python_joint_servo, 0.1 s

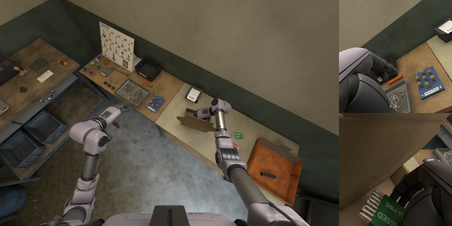R joints 24 8 61 44 -90 -96, 490 -236 84, -1 0 -100, -1 100 0, 42, tips 15 16 124, 23 74 125, 5 74 125, -13 74 122, -32 68 110. L joints -11 25 134 32 -71 -5, 429 271 309, 19 -8 -98, -89 41 -20, 96, tips 15 12 123, 26 -105 124, 5 -106 125, -16 -106 122, -40 -102 103. Torso joints 684. Base. Head 0 69. Camera 216 0 931, 36 0 -93, 0 -100 0
right.servo_j([0.425, 0.132, 1.070, 0.767, -1.563, -1.671])
right.gripper.move(0.042)
right.move_thumb(0.015, 0.016, 0.124)
right.move_index(0.023, 0.074, 0.125)
right.move_middle(0.005, 0.074, 0.125)
right.move_ring(-0.013, 0.074, 0.122)
right.move_little(-0.032, 0.068, 0.110)
left.servo_j([-0.184, 0.429, 2.343, 0.561, -1.237, -0.086])
left.gripper.move(0.096)
left.move_thumb(0.015, 0.012, 0.123)
left.move_index(0.026, -0.105, 0.124)
left.move_middle(0.005, -0.106, 0.125)
left.move_ring(-0.016, -0.106, 0.122)
left.move_little(-0.040, -0.102, 0.103)
torso.move(0.684)
base.move(0.000, 0.000, 0.000)
head.move(0.001, 1.200)

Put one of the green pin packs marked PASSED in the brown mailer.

right.servo_j([0.492, 0.121, 0.845, 0.759, -1.447, -1.783])
right.gripper.move(0.028)
right.move_thumb(0.018, 0.052, 0.113)
right.move_index(0.021, 0.053, 0.120)
right.move_middle(0.005, 0.062, 0.122)
right.move_ring(-0.013, 0.068, 0.121)
right.move_little(-0.033, 0.068, 0.110)
left.servo_j([-0.183, 0.428, 2.342, 0.561, -1.238, -0.087])
